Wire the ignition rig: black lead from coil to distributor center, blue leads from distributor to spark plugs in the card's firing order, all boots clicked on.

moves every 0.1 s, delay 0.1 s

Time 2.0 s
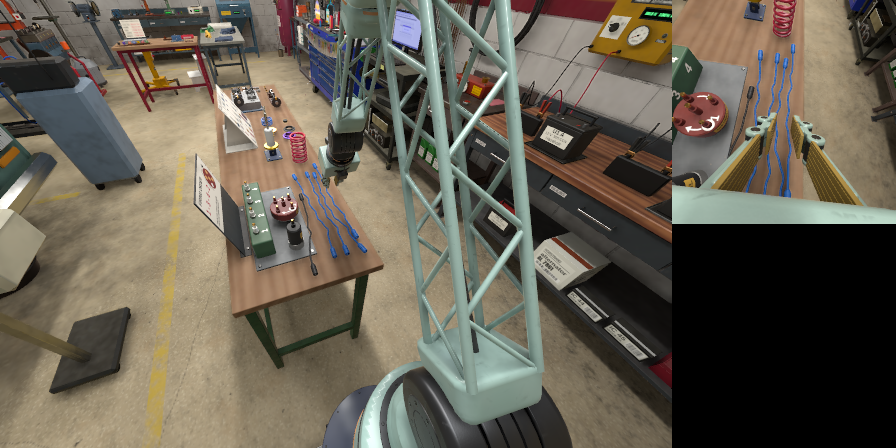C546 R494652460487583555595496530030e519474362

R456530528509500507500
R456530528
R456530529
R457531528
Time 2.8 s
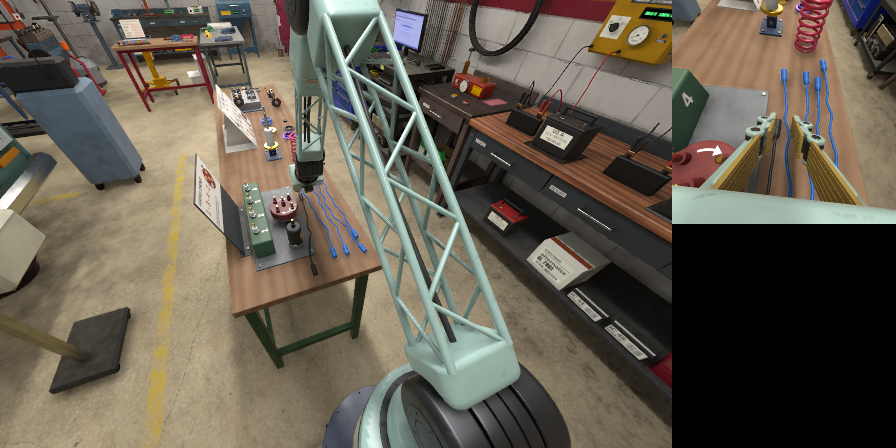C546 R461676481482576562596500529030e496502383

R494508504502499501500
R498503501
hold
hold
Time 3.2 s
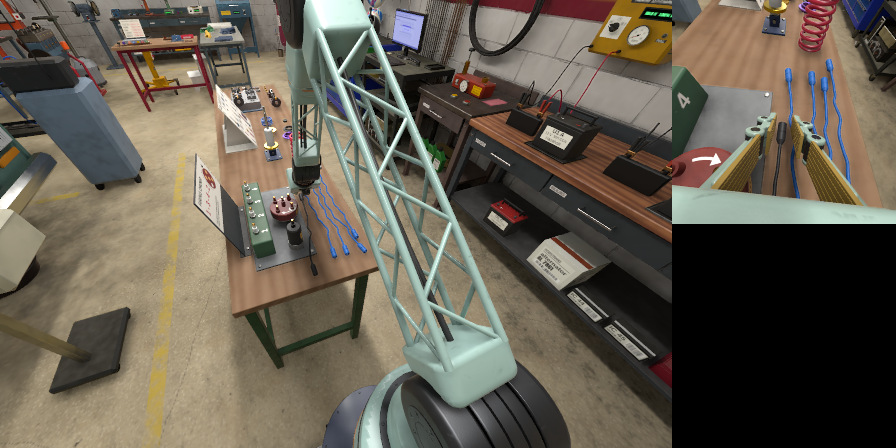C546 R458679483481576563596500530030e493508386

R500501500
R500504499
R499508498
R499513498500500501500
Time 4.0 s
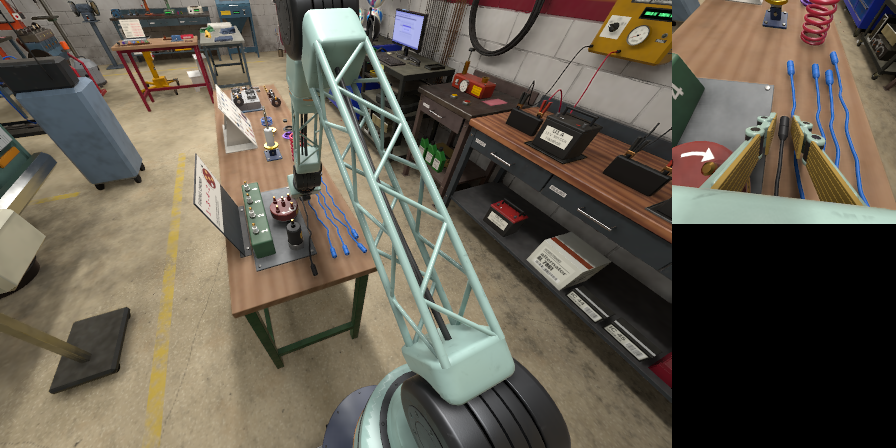C546 R458686482480575563595501530030e492512389

hold
hold
R500500500500500500470
hold
hold
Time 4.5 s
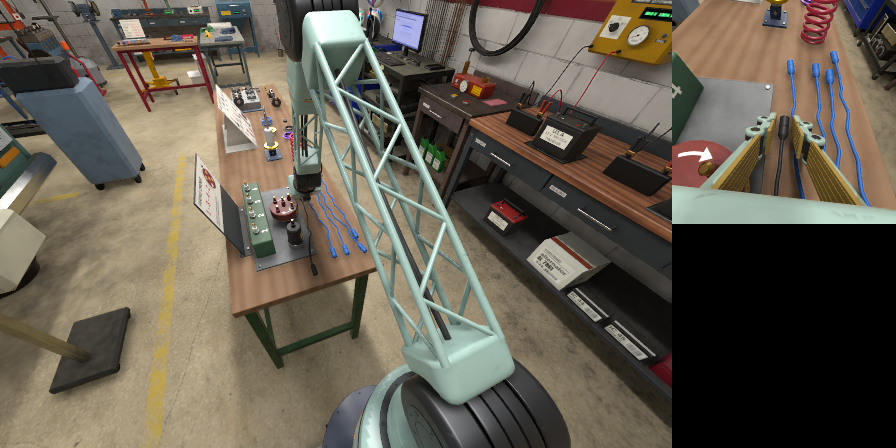C546 R458687482480575563595501530030e491513389

hold
hold
hold
hold
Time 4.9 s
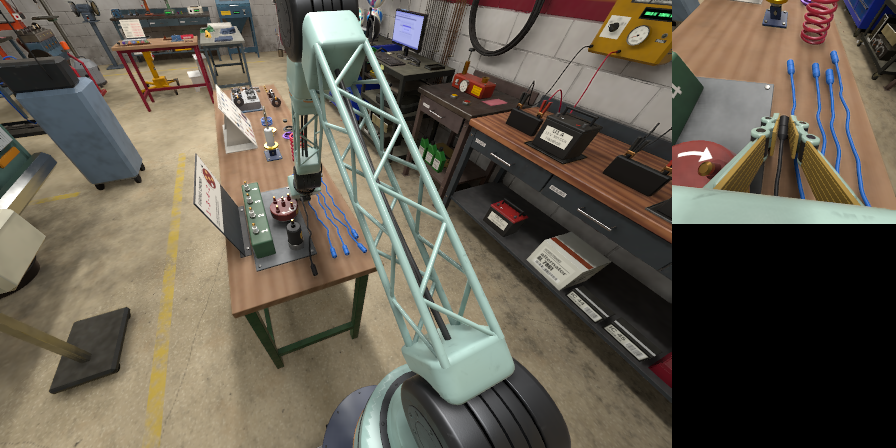C546 R458687482480575563595501530018e491513389

hold
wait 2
R500494499
R500489499499501500500
R501482498495503501500
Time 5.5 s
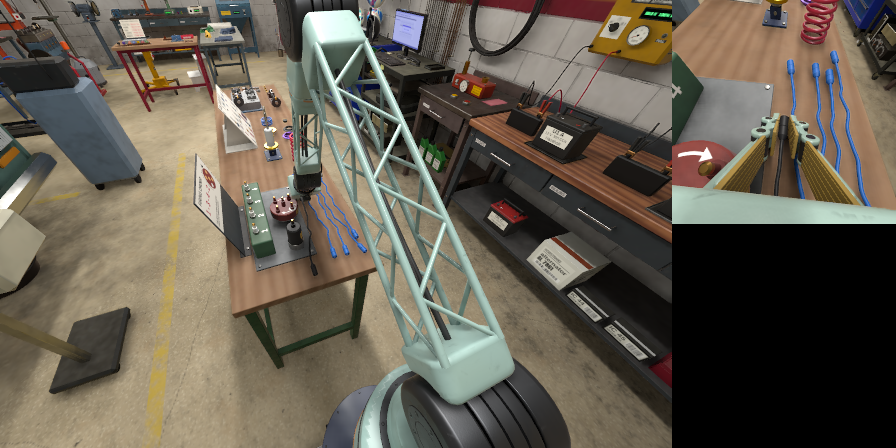C546 R458686482480575563595501530017e492513389

R501478498490505501500
R501474495485507502500
R500471494482508503500
R501472492481508504500
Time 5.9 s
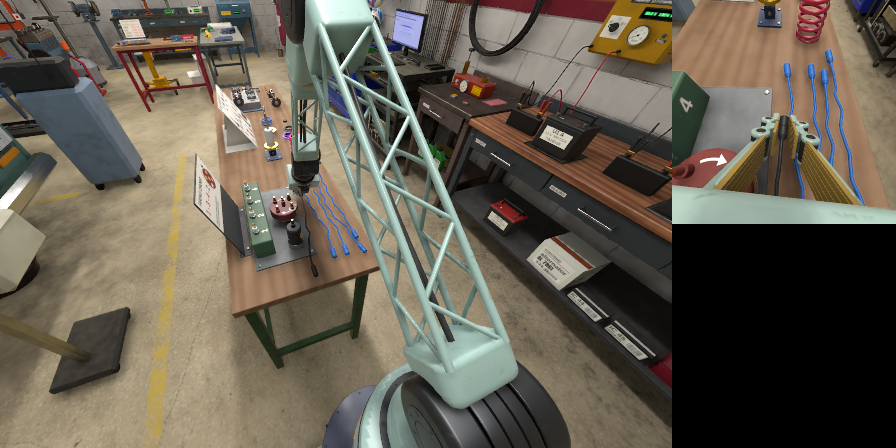C546 R458678481482581556597506523017e494504384

R502472492481508504500
R501473492481509504500
R499474491480508504500
R498475490480508504500
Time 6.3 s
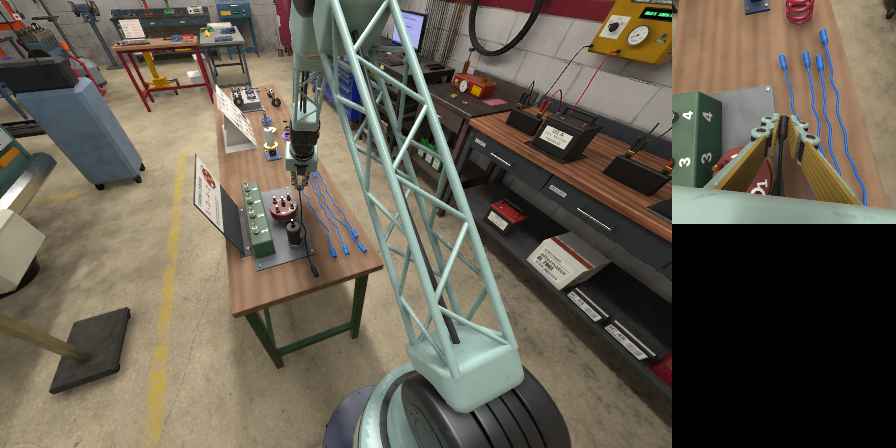C546 R459666478483592536599515508017e499496379

R496475490480507504500
R494477490480506504500
R494479490479505504500
R491479490479505504500
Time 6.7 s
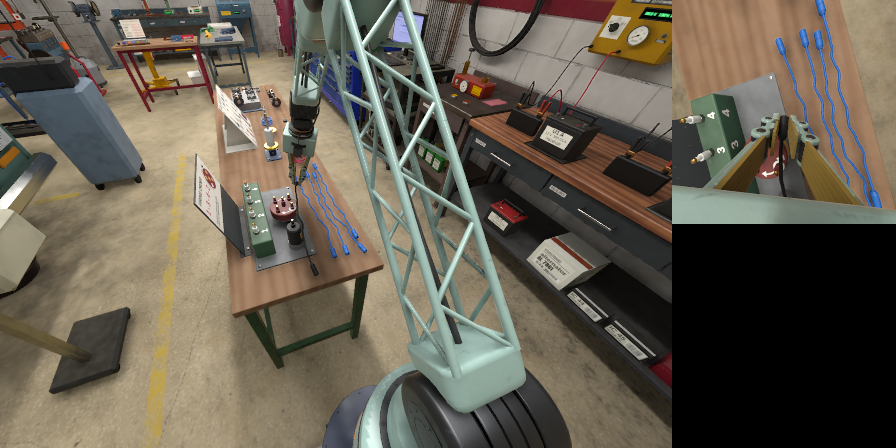C546 R458657474482597515598519495017e503495380

R490480489479504503500
R489484488478504503500
R489487487478503502500
R489491486477502502500
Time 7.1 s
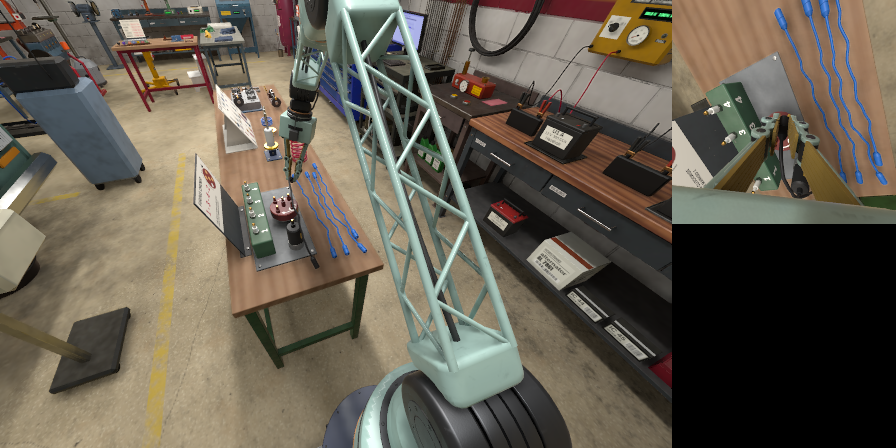C546 R454648469478597486596519481017e503502386

R489496484478501502500
R491502483477500501500
R491506482477499500500
R492511483477498499500
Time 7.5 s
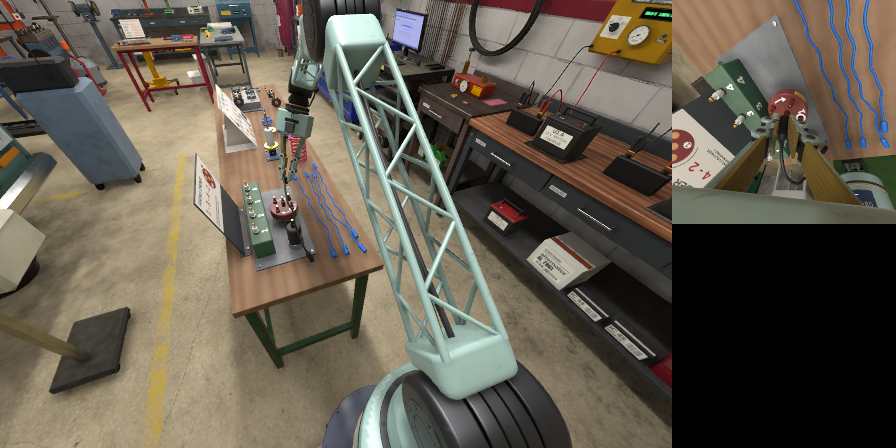C546 R449645462477589460596514474017e501517396

R493514483477498499500
R494516486479497499500
R495516490482497499500
R497514494487498500500
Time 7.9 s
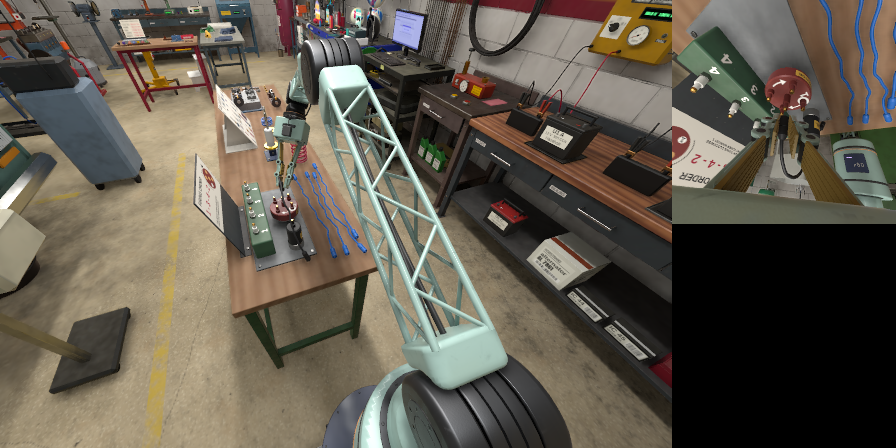C546 R446649456480575436597504475017e497541406

R499511497491499500500
hold
hold
hold
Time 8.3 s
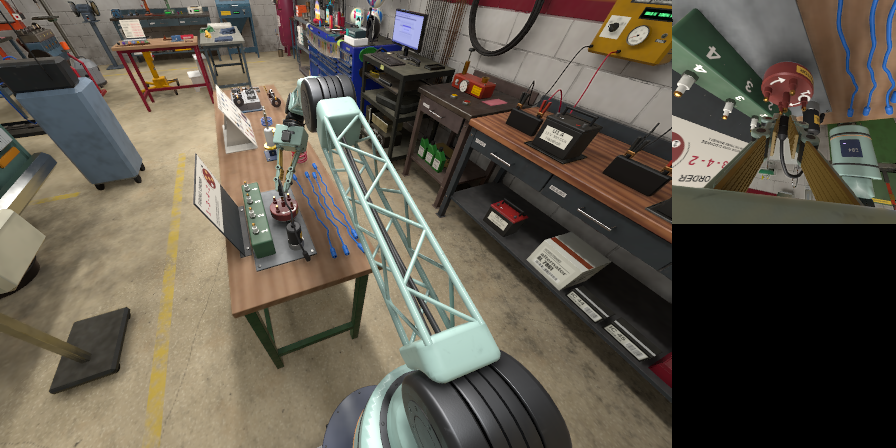C546 R445653454482566427597500477017e495557410

hold
R500503500
R500505500
R499506501
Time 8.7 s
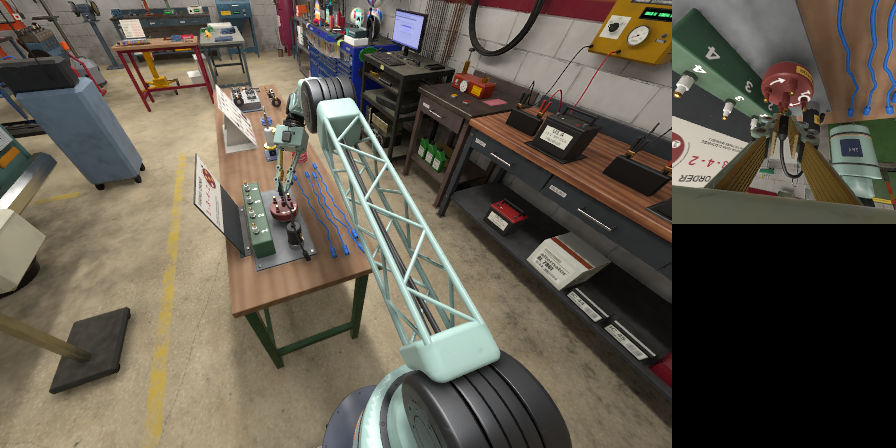C546 R446654454482566427597500477017e495558411

R499506501500501499500
R500508500
R500510499
R500511500
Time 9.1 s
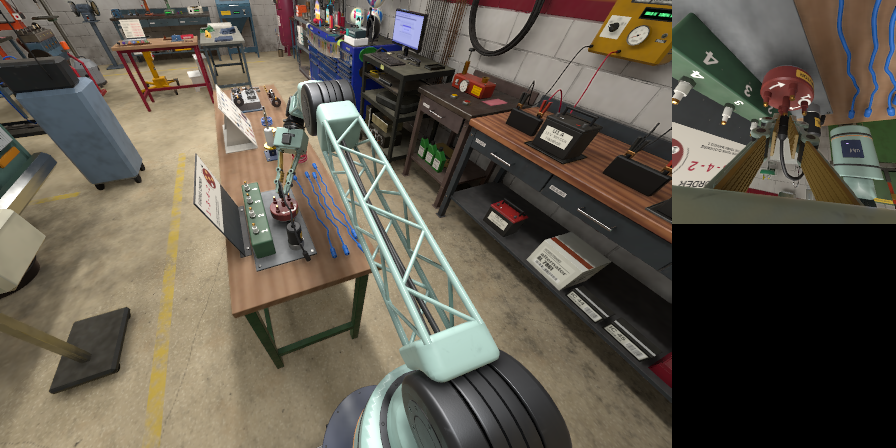C546 R445656454482566427597499476017e495559411

R500514500
R500512500
R500511500
R499514499
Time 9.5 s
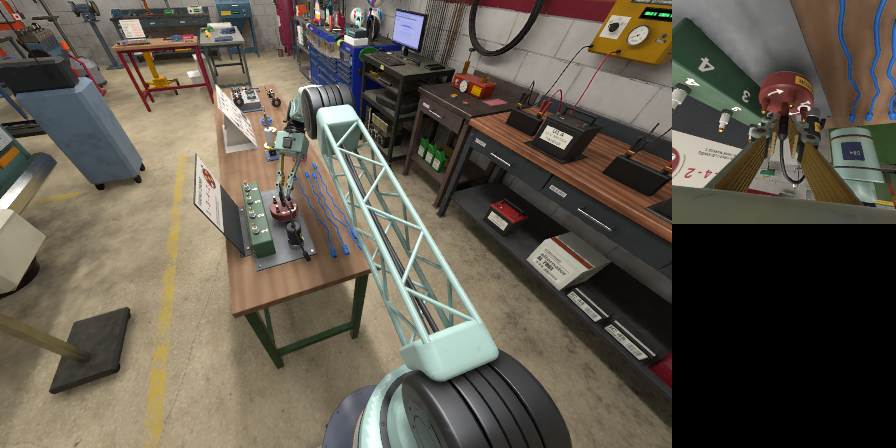C546 R445660455482565426597499476017e495562412

R499515499501500500500
R499519499
R499520498
R499515499
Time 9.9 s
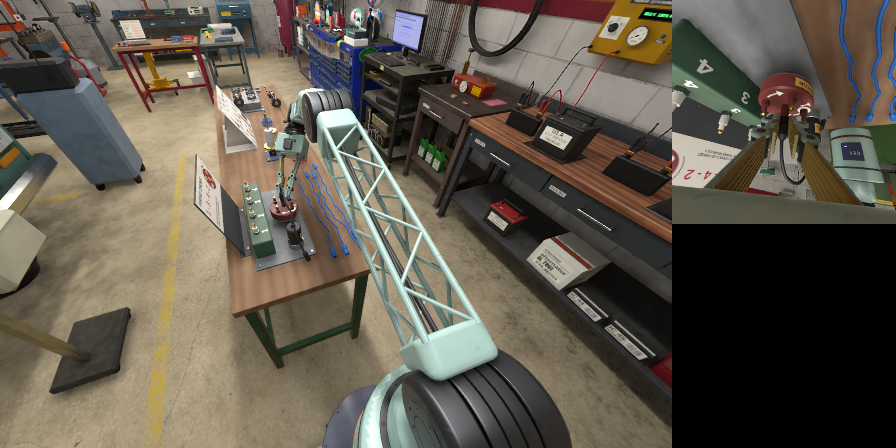C545 R445661455482565426597499476017e494565413

R499508499
R499503499
R499499499
hold
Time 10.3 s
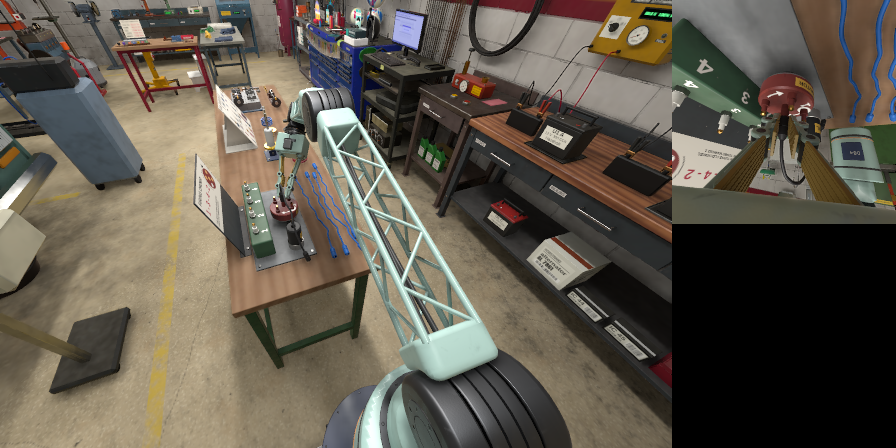C546 R445661455482565426597499476017e495563412

hold
R500499500
hold
R500505499
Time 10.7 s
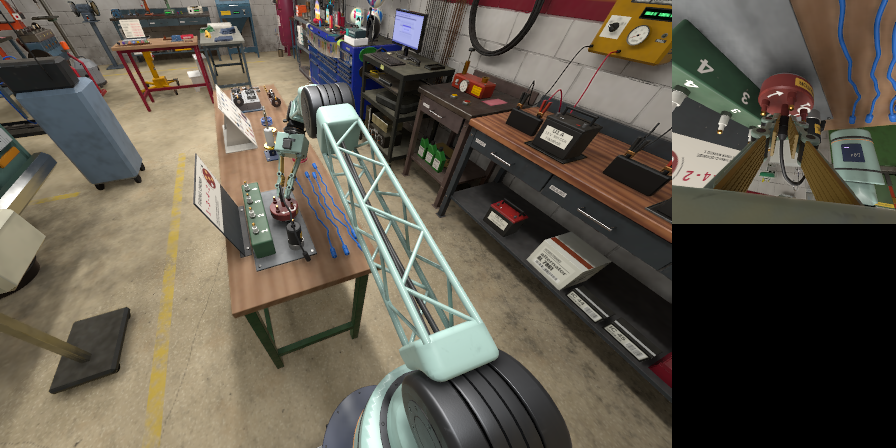C546 R445661454482566427597499476017e495561412

R499514499
R499520499
R499524498
R499521498
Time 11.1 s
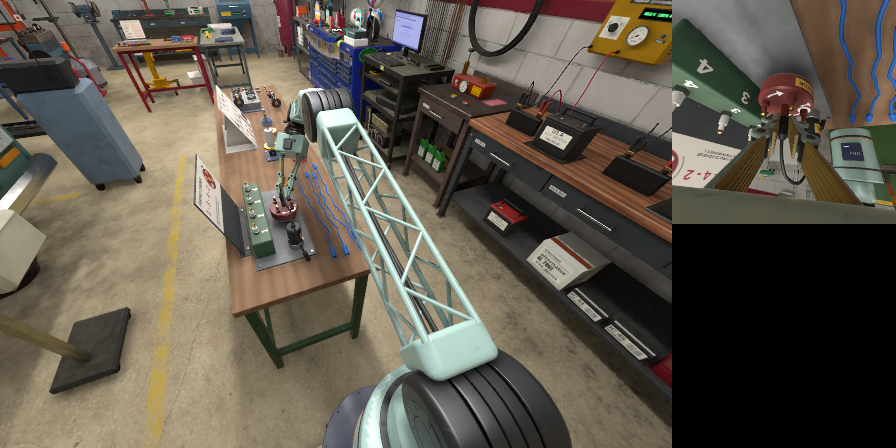C545 R445661455482565426597499476017e494565413

R499514498
R499508499
R499501499
R499499499
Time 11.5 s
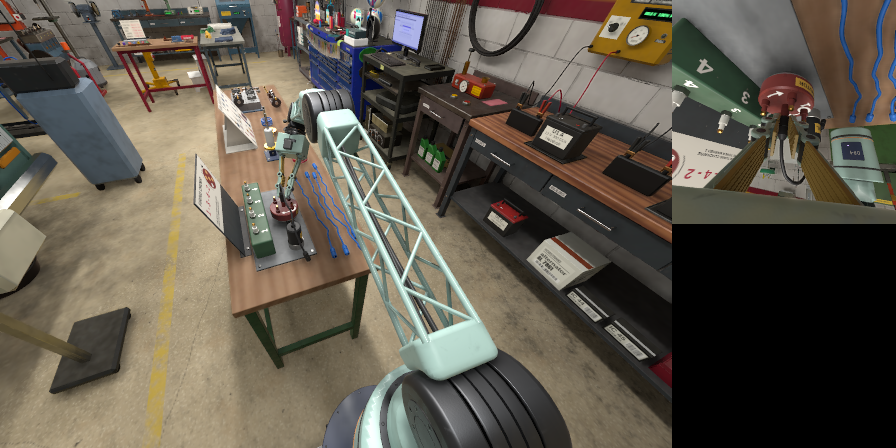C546 R445661455482565426597499476017e495564413

hold
R500499500
hold
R500499500499500501510
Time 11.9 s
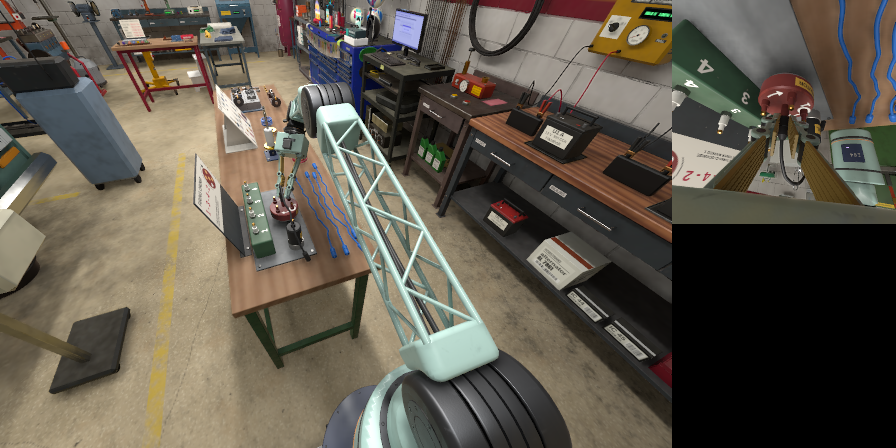C546 R445661454482566427597499476017e495561412

hold
R500499500500500500500
hold
hold
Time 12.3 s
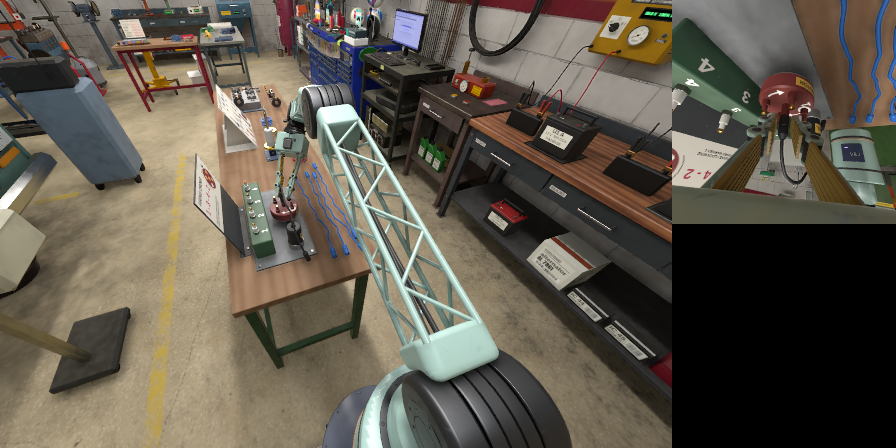C546 R445661454482566427597500476027e495562412

R501497503
R503492508
R509485514504501501500
R515480518511502503500
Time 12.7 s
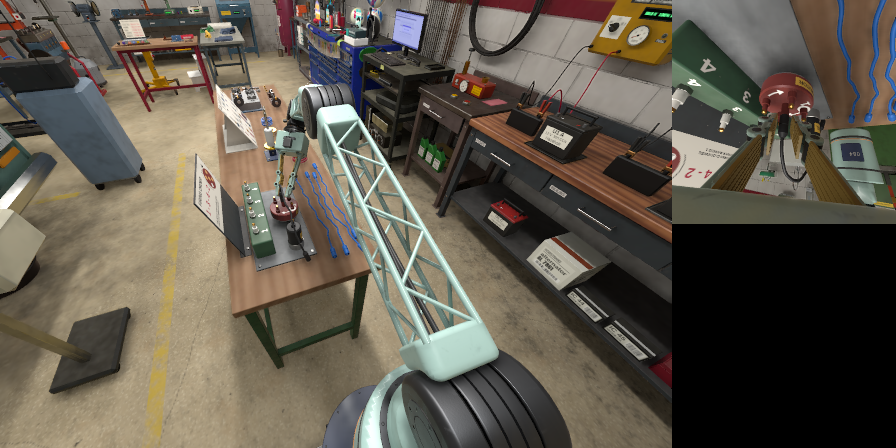C546 R446659456482566427597499476027e495562412

R523475517516503503500
R530478512517503502500
R534483507516502501503
R537486501516501501500
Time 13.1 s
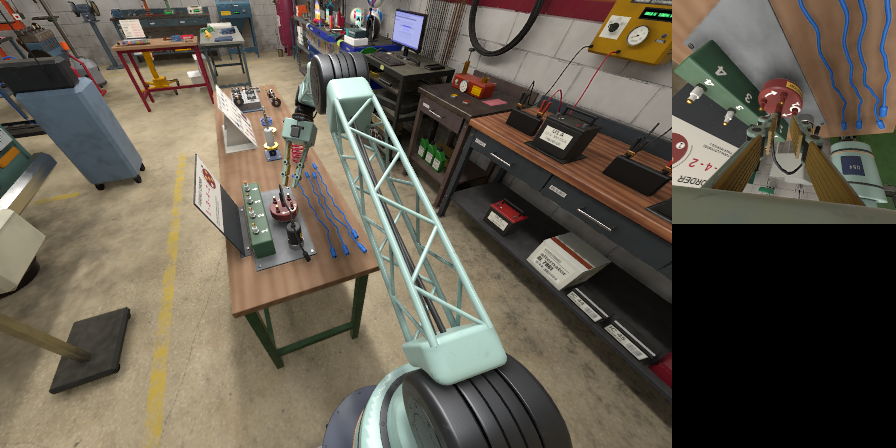C546 R454651462477577440596507473027e503541408

R539488494516500500500
R539491486516498498500
R534495475516496497500
R528498464516494496500
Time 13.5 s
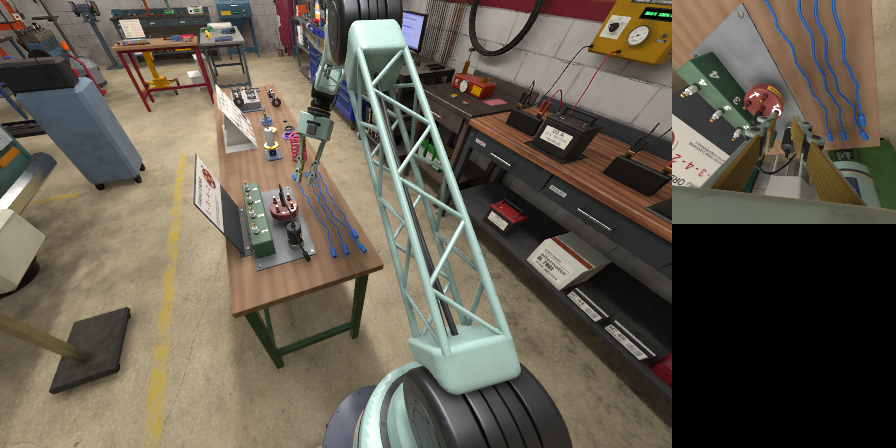C546 R470647460475587457596515475030e513514397

R521500455516491496500
R514501450516488495500
R507503448515486495500
R503504449514484495500
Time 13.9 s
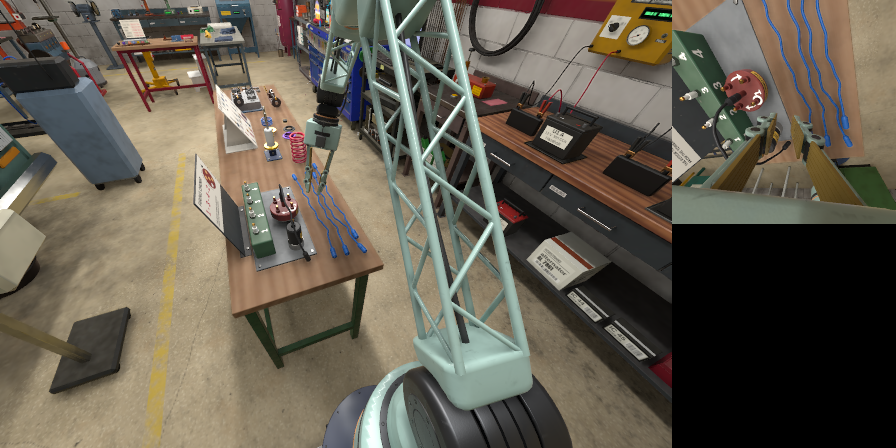C546 R479647446480594473598517486030e516488378

R501506451513484496500
R500507453513484496500
R501509454512484496500
R502511454511483497500
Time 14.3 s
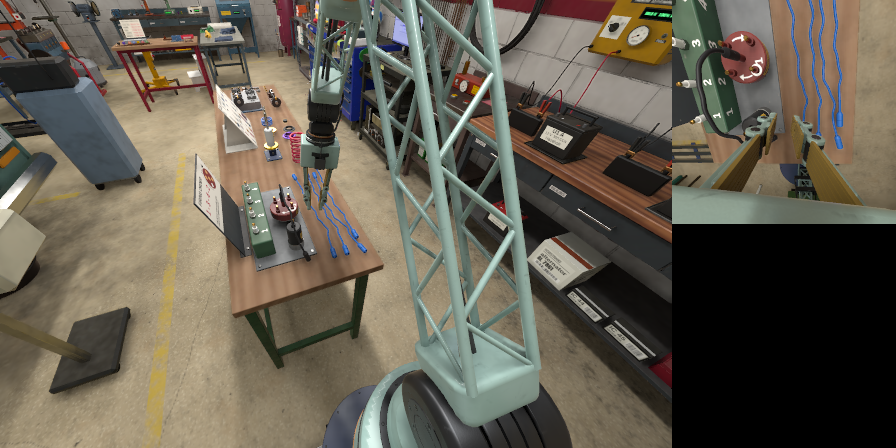C546 R480650423488599493598512513030e512473359

R503515455510483497500
R505517455510483497500
R505521457509483497500
R507525458508482497500
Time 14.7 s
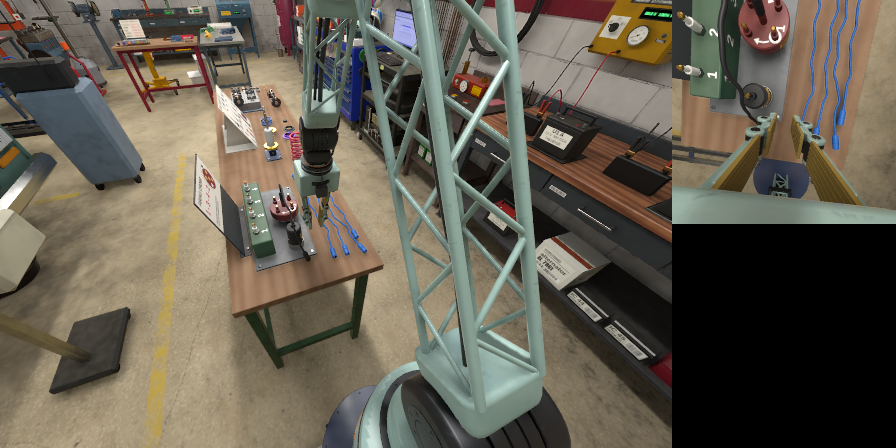C546 R482655404492599508593504538030e509466348

R505531462507482497500
R502535465507482498500
R496537476507482498500
R489537490507483499500
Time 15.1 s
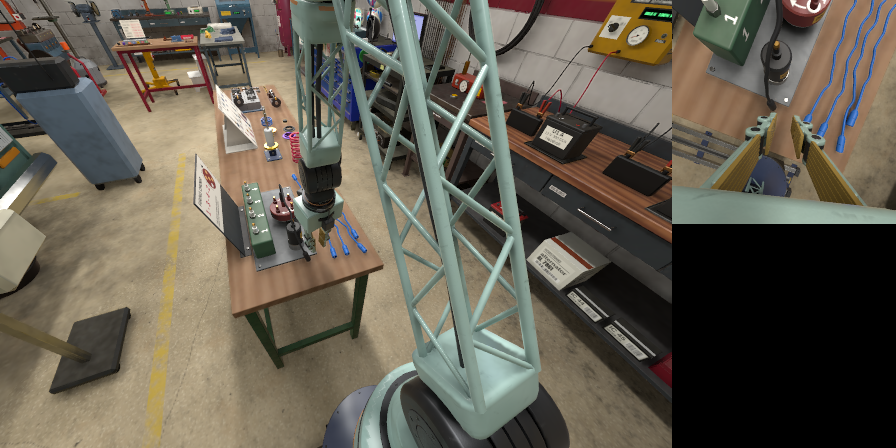C546 R483667388492598519580495560030e501469350

R485529501506487500500
R487519505504492501500
R491507505502496502500
hold
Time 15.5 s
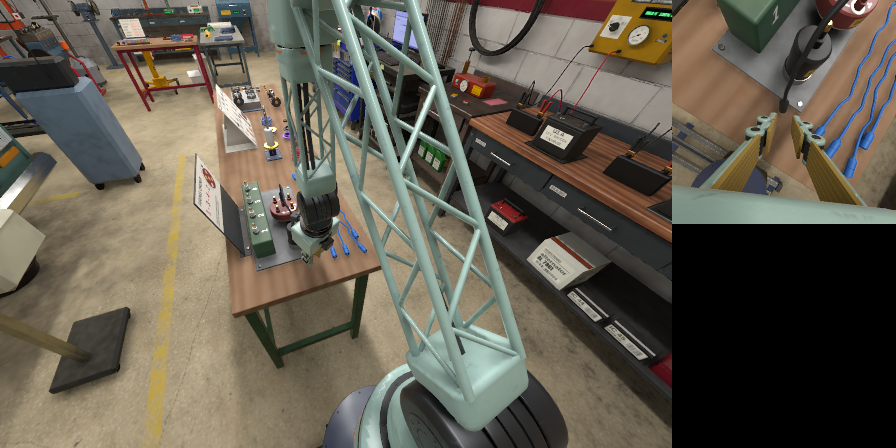C546 R479680386488596526567488574030e491481360

hold
R500500499500500500500
R500501500
hold
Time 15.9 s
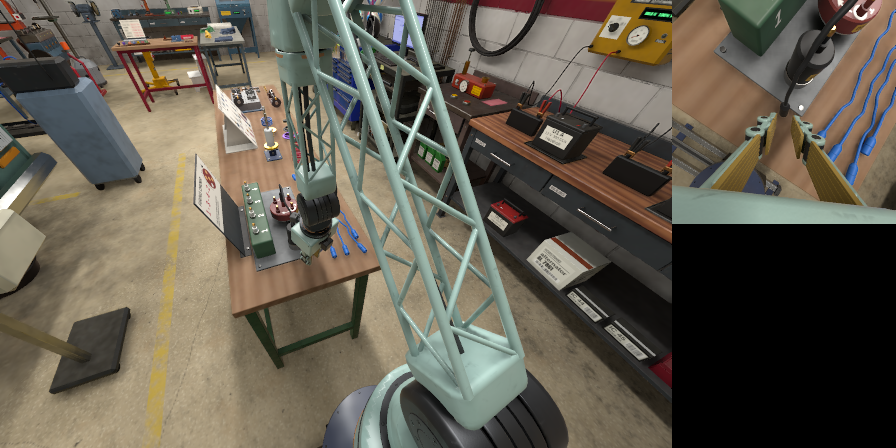C546 R478680387487596526566489574030e491481361

hold
R498501502
R496503503
R492506507501500500500
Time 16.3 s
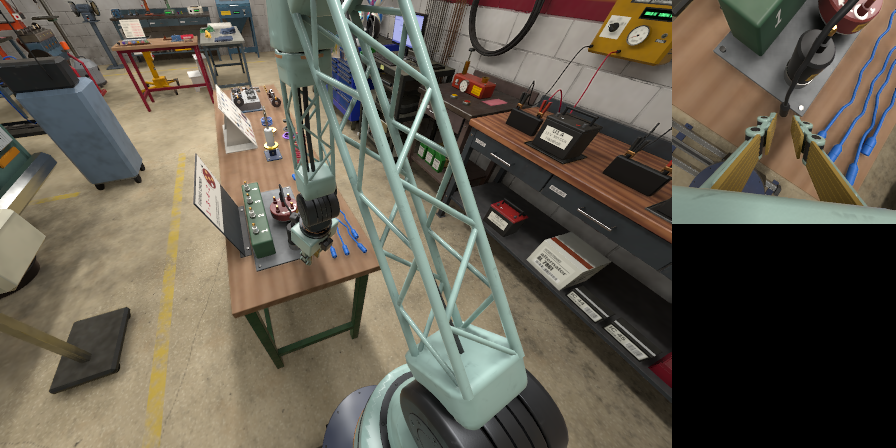C546 R478680387487596526566489574030e491482361

R489509509
R490509509
R494506507
hold
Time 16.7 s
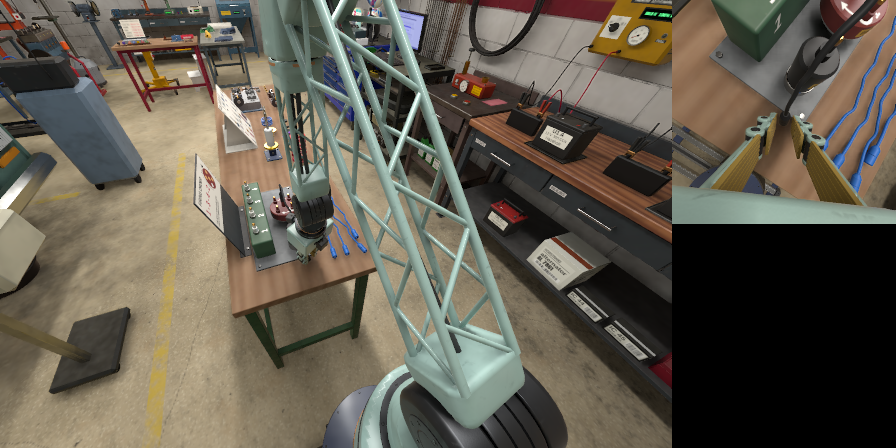C546 R474684390487595527566488574030e487485363

hold
R500500500
R500500500500500501470
hold
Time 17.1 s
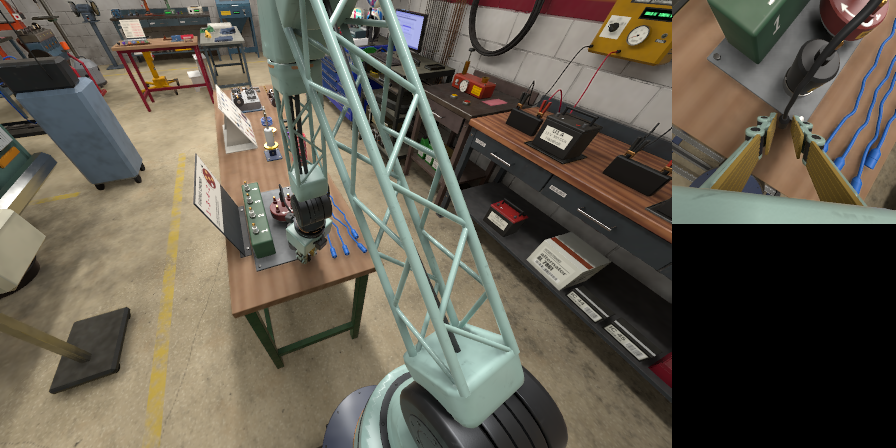C546 R473684391487595527566488574030e487485363

R500500499500500500500
hold
hold
hold
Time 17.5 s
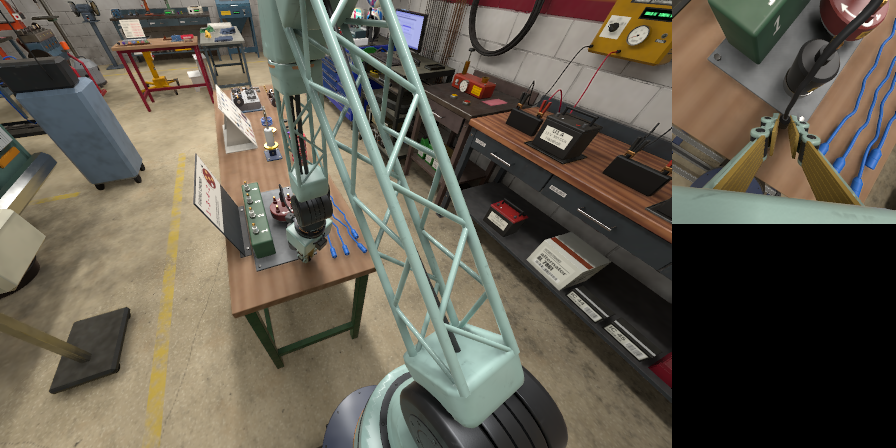C546 R473684391487595527566488574019e487485363

hold
hold
R500493501
R500484501500500501500
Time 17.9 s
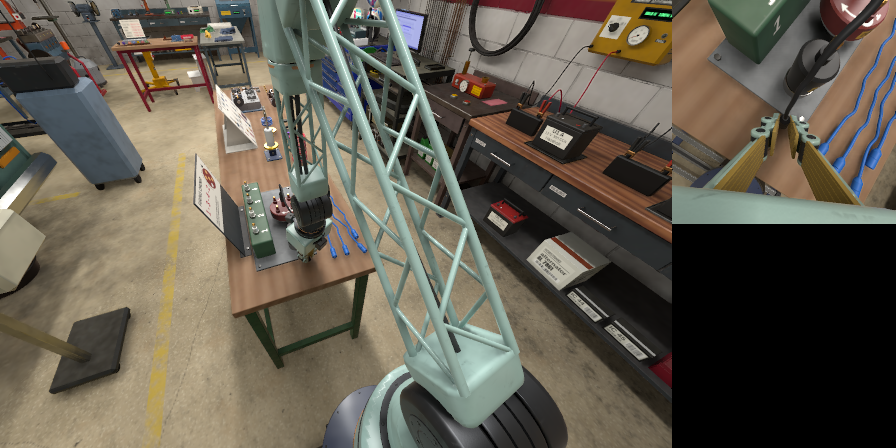C546 R473684391487595527566488574018e487486363

R499468502502499504500
R498455504504497508500
R495446506505496512500
R493443509506495514500
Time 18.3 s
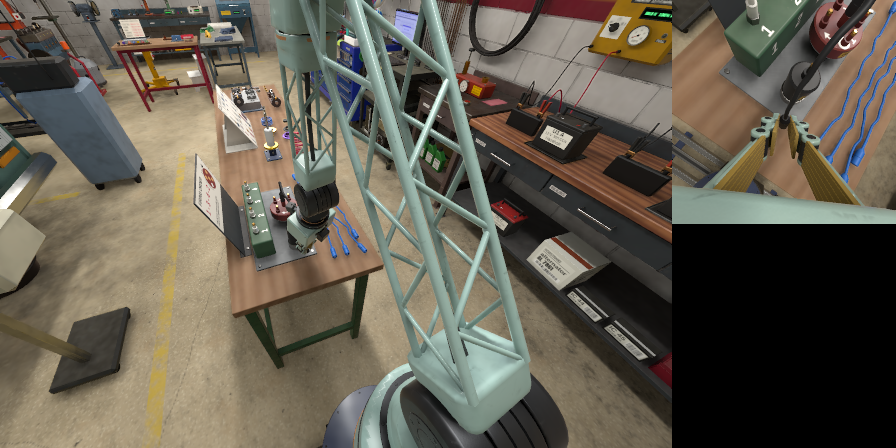C546 R473670392480593531565489575018e494476356

R490444514506495514500
R487446520505494514500
R483458528504494513500
R481474534503494511500
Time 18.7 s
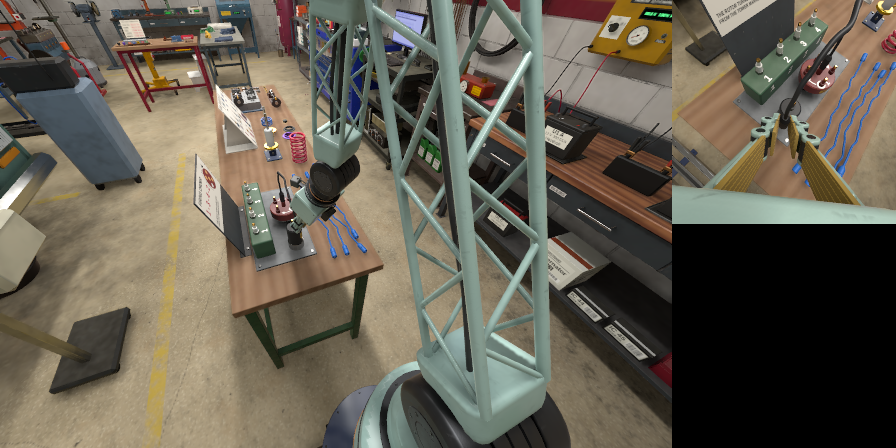C546 R468647399462585535561495579018e510462342

R485493528501495508500
R491505517500497505500
R497506507500499503500
hold
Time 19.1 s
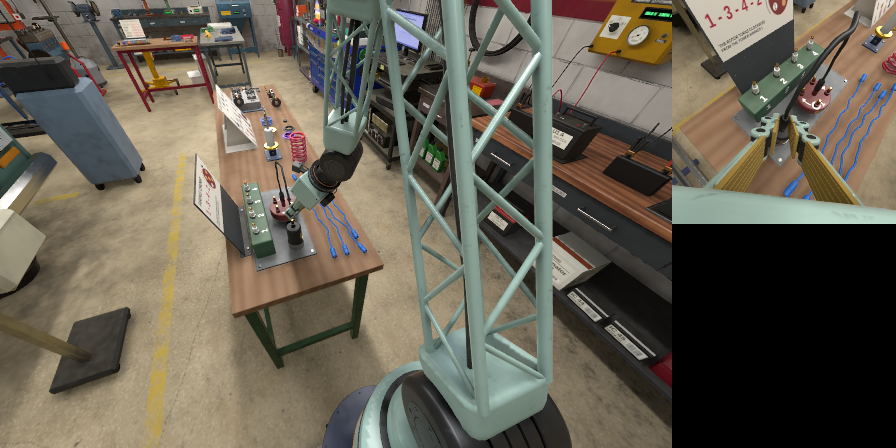C546 R463645408452582533557500582018e515463345

R500500500
hold
hold
hold
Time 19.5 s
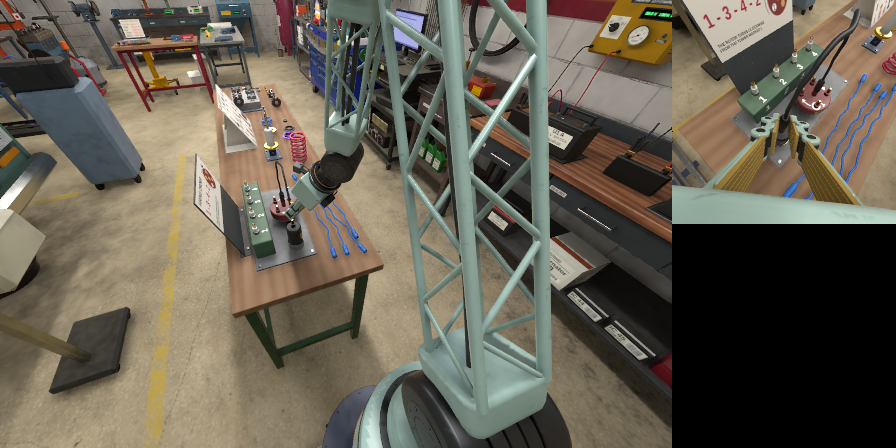C546 R463645408452581533557500582018e515463347

R499504500501499501500
R499508500
R499511501
R500511500500500501500
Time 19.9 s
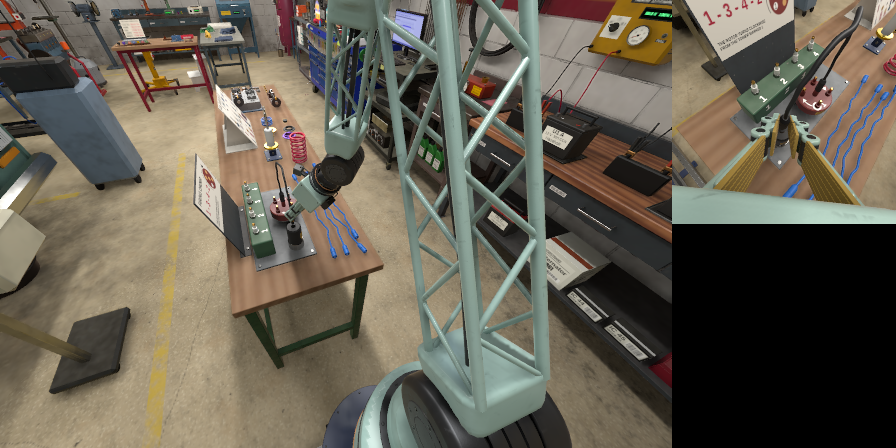C546 R463647408451581533556500583018e515465349

R500511500
R500512500
R500512500
R500511500
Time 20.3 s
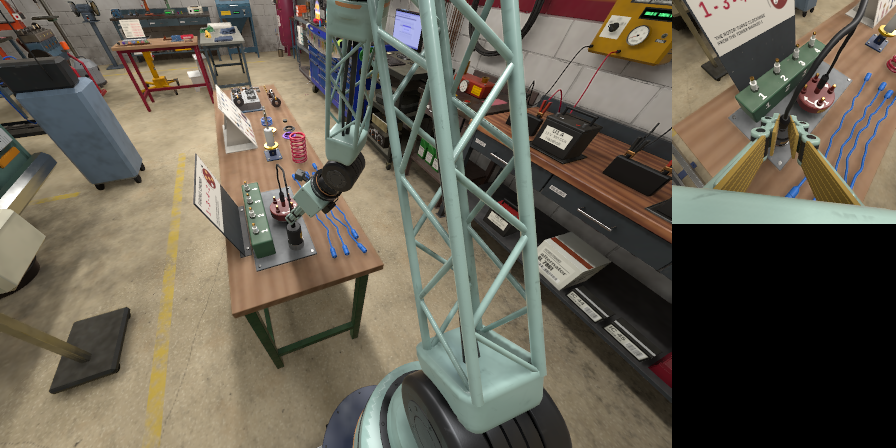C546 R463651408450580534556500583018e513468354

R499514500
R499519500
R499520501
R499520501
